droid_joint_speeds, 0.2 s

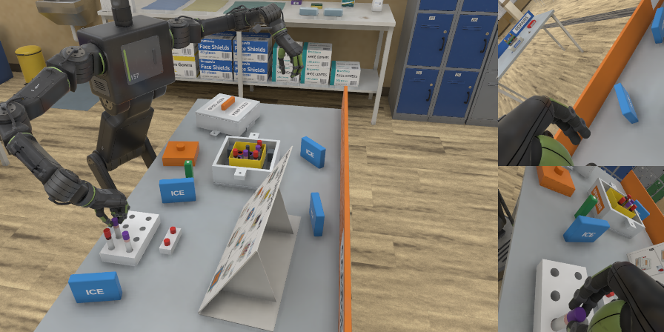R joints 69 68 -81 68 124 -79 -97, 444 -425 100, 0 0 -100, 3 100 0, 10, tips 15 35 124, 24 60 126, 6 59 125, -10 40 60, -21 40 54. L joints 84 81 -67 111 77 -74 30, 468 388 296, 0 0 -100, -100 0 0, 30, tips 15 -24 125, 23 -69 126, 6 -69 125, -10 -40 66, -22 -39 59. Torso joints 470. Base. Camera 1288 -823 865, -53 63 -57, 77 64 -1

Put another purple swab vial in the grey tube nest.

[0.00, 0.00, 0.00, 0.01, 0.00, 0.01, 0.01, 1.00, 0.000, 0.000, 0.000, 0.000, 0.000, 0.000, 0.000, 0.000, 0.000, 0.000, 0.002, -0.008, 0.000, 0.004, -0.005, 0.00, 0.00, 0.00, 0.00, 0.00, 0.00, 0.00, 0.68, 0.000, 0.000, 0.000, 0.000, 0.000, 0.000, 0.000, 0.000, 0.000, 0.000, 0.000, 0.000, 0.000, 0.000, 0.000, 0.000, 0.000, 0.000, 0.00]
